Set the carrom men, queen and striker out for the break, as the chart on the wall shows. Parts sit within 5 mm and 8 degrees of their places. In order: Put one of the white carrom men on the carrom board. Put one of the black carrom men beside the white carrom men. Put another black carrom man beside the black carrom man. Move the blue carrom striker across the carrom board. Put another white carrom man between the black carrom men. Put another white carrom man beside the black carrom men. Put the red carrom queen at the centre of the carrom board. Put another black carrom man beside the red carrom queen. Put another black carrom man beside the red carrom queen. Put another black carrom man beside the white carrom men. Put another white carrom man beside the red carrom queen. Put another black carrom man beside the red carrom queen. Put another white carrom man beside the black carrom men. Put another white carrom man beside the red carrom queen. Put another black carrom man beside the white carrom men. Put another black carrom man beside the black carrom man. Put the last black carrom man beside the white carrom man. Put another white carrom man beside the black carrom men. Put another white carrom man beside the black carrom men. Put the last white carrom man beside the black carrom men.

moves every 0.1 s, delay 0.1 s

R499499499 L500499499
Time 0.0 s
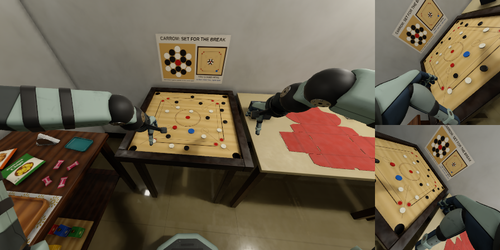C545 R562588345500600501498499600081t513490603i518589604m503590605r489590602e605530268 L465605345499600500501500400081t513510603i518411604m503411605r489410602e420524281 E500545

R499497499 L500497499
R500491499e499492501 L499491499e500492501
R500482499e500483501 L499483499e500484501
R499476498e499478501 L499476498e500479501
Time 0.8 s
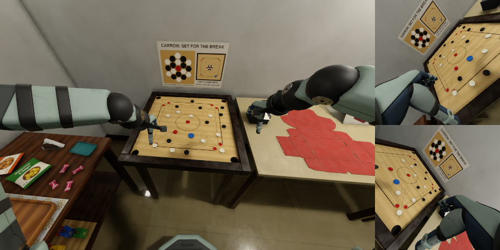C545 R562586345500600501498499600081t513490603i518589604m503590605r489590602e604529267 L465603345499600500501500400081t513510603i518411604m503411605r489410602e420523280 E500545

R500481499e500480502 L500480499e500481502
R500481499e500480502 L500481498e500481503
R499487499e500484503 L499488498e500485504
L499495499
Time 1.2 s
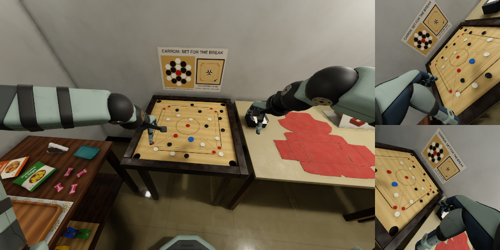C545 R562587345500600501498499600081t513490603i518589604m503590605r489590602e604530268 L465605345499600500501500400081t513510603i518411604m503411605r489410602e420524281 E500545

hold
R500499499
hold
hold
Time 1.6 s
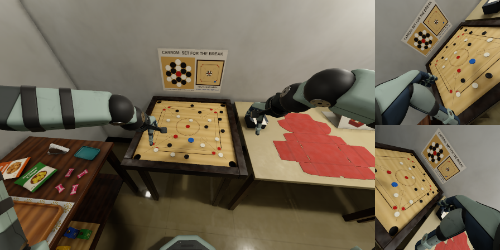C545 R562588345500600501498499600081t513490603i518589604m503590605r489590602e604530267 L465605345499600500501500400081t513510603i518411604m503411605r489410602e420524281 E500545

hold
B504500499
B511501499
B518502498
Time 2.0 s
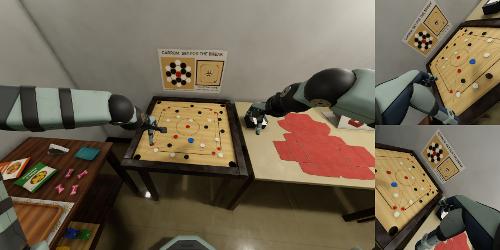C544 R562587346499600501498499600081t513490603i518589604m503590605r489590602e604530269 L465604346499600500501500400081t513510603i518411604m503411605r489410602e420524283 E500545

B524503497
B530504496
B536504496
B541504495
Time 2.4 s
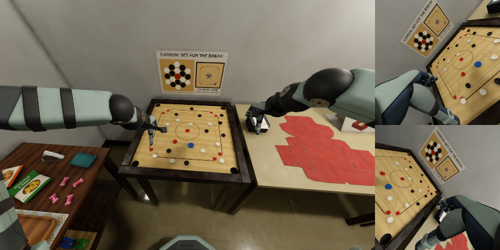C545 R562588346500600501498499600081t513490603i518589604m503590605r489590602e604530268 L465605346499600500501500400081t513510603i518411604m503411605r489410602e420524282 E500545

B545505494
B549505494
B552505494
B554506493
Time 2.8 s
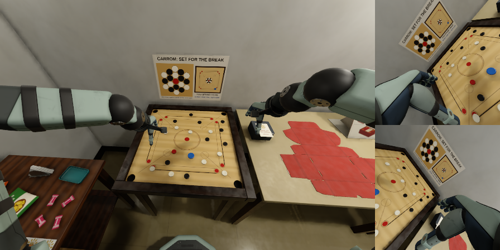C545 R562588346500600501498499600081t513490603i518589604m503590605r489590602e604530268 L465605346499600500501500400081t513510603i518411604m503411605r489410602e420524282 E500545

B555506493
B556506493
B557506493
B555506493
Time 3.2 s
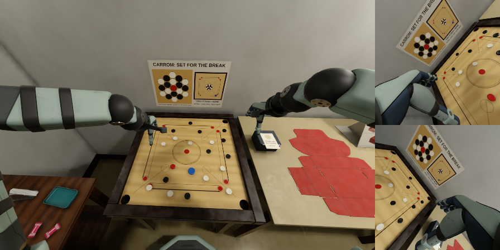C545 R562588345500600501498499600081t513490603i518589604m503590605r489590602e605530267 L465605345499600500501500400081t513510603i518411604m503411605r489410602e420524281 E500545

B554505493
B551505493
B548505494
B544505495
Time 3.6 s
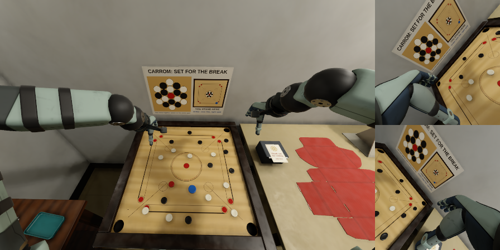C545 R562588345500600501498499600081t513490603i518589604m503590605r489590602e605530267 L465605345499600500501500400081t513510603i518411604m503411605r489410602e420524280 E500545

B540504495
B534504495
B528503496
L500499497 B522503497
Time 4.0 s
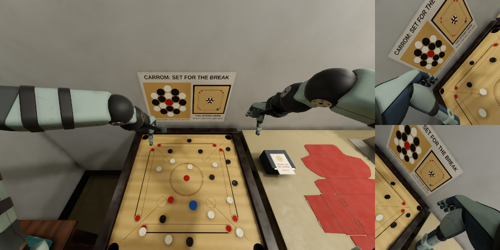C545 R562588345500600500498500600081t513490603i518589604m503590605r489590602e605530266 L465605345499600500501500400081t513510603i518411604m503411605r489410602e420524280 E500545

B516502498
B510501499
hold
hold
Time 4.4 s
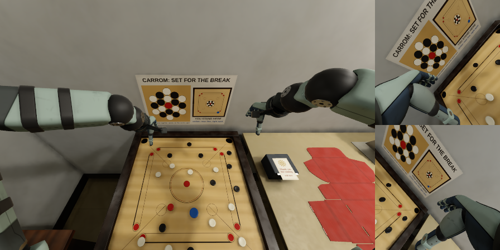C545 R562588345500600501498499600081t513490603i518589604m503590605r489590602e605530266 L465605345499600500501500400081t513510603i518411604m503411605r489410602e420524280 E500545

hold
hold
hold
hold
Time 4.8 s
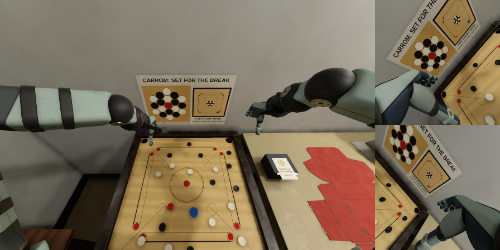C545 R562587345500600501498499600081t513490603i518589604m503590605r489590602e604530268 L465605345499600500501500400081t513510603i518411604m503411605r489410602e420524281 E500545

E500512
E501535
E502558
E502566
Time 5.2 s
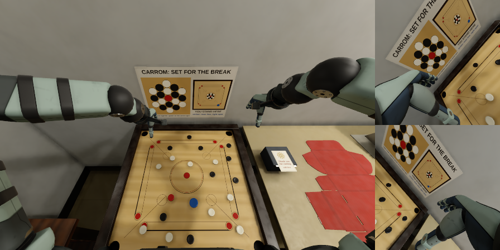C551 R563586347500600501498499600081t513490603i518589604m503590605r489590602e605528269 L465603347499600500501500400081t513510603i518411604m503411605r489410602e420522283 E500552

E501552
hold
hold
hold
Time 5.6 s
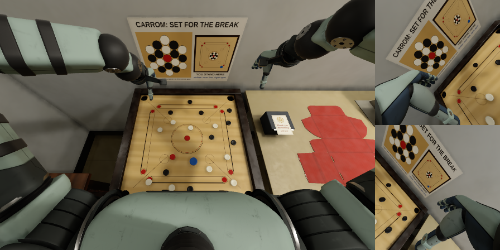C562 R563583349500600501499499600081t513490603i518589604m503590605r489590602e605525271 L465600350499600500501500400081t513510603i518411604m503411605r489410602e420519286 E500562

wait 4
Lm500502500
Li498500500m500517498r500511501
Li496500500m500540486r500539494
Li496500500m501548466r501552474
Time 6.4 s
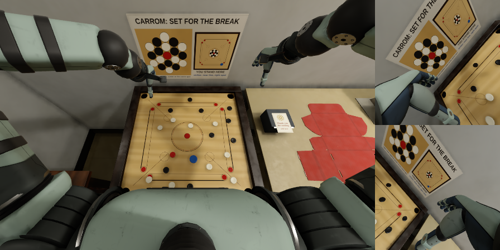C562 R563583349500600501499499600081t513490603i518589604m503590605r489590602e605525271 L465600350499600500501500400081t513510603i517411604m503420605r489416603e420519286 E500562

Li497500500m502535461r502543458
Lm502515470r502521460
hold
hold
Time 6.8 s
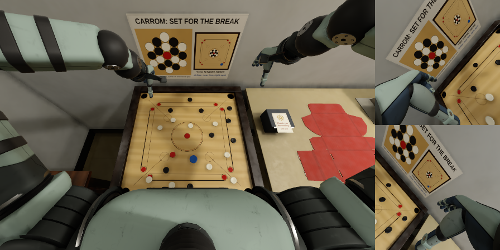C562 R563583349500600501499499600081t513490603i518589604m503590605r489590602e605525271 L465600350499600500501500400061t513510603i513411604m505463565r491466561e420519286 E500562

Lr500500497
Rm500498500
Ri498500500m500483498r500489501
Ri496500500m500460486r500467495
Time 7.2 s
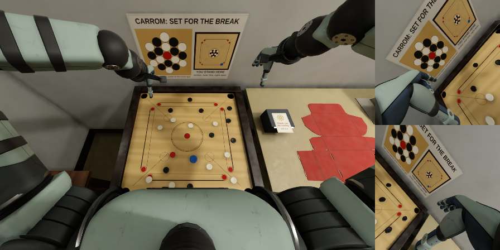C562 R563583349500600501499499600081t513490603i517589604m503585605r489588602e605525271 L465600350499600500501500400061t513511603i513411604m505463563r492466556e420519286 E500562

Ri495500500m501452466r501448474
Rm502465461r502455458
Rm502485470r502476459
hold
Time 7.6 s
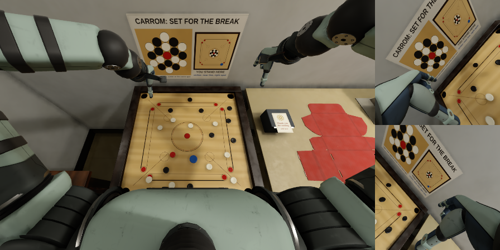C562 R563583349500600501499499600061t513490603i513587604m505538567r491534565e605525271 L465600350499600500501500400061t513511603i513411604m505463563r491466556e420519286 E500562

hold
Rr500500497 L501505499t500499500
L503511498501500500500t500496501i500503501
L504518498t500493501i500507501
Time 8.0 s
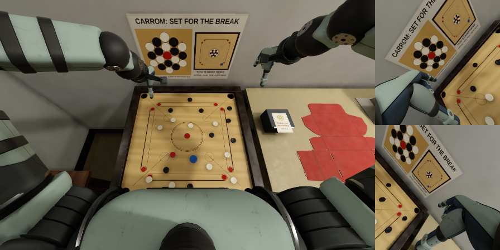C562 R563583349500600501499499600060t513489603i513587604m505537563r492533556e605525271 L466603350499600500501500400060t513509604i513412604m505463563r491466556e421520287 E500562

L505523499t500491499i500510498
L506528499t500490493i500511493
L507530498t500489489i500510489
L507531498t500490488i500509489
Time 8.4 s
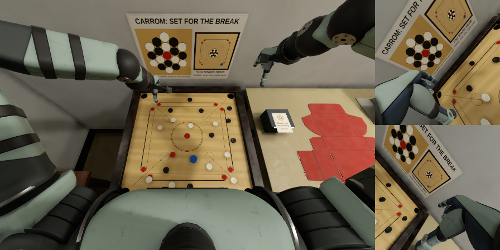C562 R563583349500600501499499600060t513489603i513587604m505537563r492533556e605525271 L469614350499600501501501400040t513497599i513426599m505463563r491466556e425525293 E500562

L506531498t500490492i500509493
L507531499t500490495i500509496
L507531499t500499500i500501500m500500499r500500499
L506531499t500498499i500501499m500501500
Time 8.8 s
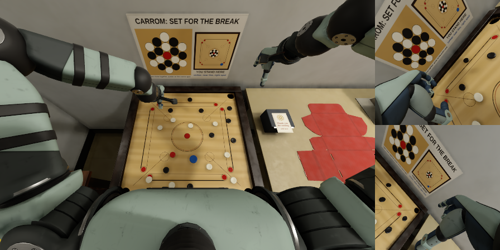C562 R563583349500600501499499600060t513489603i513587604m505537563r492533556e605525271 L472628350499600500501500400024t513486591i513436592m505463562r491466556e430532301 E500562

L506530499t500498500i500501500e509522515
L506530498t500497499i500504499m500500499e509525515
L506531498t500496499i501505499m500500497r500500498
L506531498t500499500i500501500m500499500r500500501
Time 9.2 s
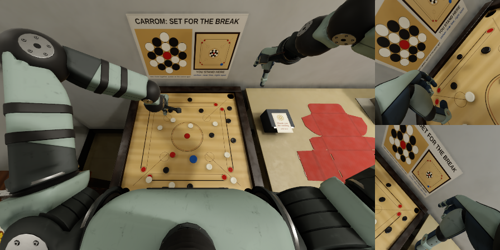C562 R563583349500600501499499600060t513489603i513587604m505537563r492533556e605525271 L475642349499600500500500400021t513485591i514438591m506463561r492466555e434542307 E500562

L506531499i500501500m500500501r500500501
L506531499t500498499i500503499m500500499r500500499
L506530499t501500500i500499500m500500501r500500501
L505527499r500500501
